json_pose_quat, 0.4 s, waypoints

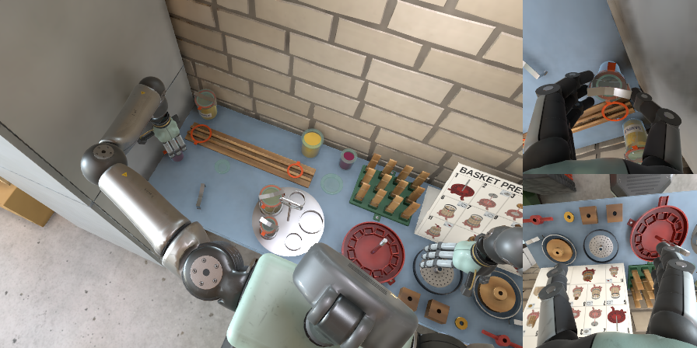R 351 -289 267, -1 0 -100, 0 100 0, 126, tips 0 -75 145, 23 74 147, 0 74 147, -23 74 147. L 443 638 100, -1 0 -100, 52 85 0, 59, tips 0 38 145, 23 -32 146, 0 -38 147, -23 -31 147. Base. Camera -22 76 1291, 37 18 -91, 40 -91 -1
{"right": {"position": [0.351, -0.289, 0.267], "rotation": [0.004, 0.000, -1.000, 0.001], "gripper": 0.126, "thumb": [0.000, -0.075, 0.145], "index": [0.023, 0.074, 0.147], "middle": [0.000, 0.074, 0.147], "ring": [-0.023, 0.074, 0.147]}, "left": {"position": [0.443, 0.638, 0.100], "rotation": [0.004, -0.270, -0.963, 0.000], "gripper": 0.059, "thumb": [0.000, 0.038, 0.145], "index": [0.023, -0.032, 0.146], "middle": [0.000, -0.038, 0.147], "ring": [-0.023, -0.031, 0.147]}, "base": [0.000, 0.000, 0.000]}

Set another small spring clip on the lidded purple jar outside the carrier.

{"right": {"position": [0.351, -0.290, 0.267], "rotation": [0.004, 0.000, -1.000, 0.000]}, "left": {"position": [0.443, 0.639, 0.096], "rotation": [0.003, -0.270, -0.963, -0.001], "gripper": 0.044, "thumb": [0.000, 0.032, 0.144], "index": [0.023, -0.031, 0.146], "middle": [0.000, -0.030, 0.146], "ring": [-0.023, -0.031, 0.146]}}
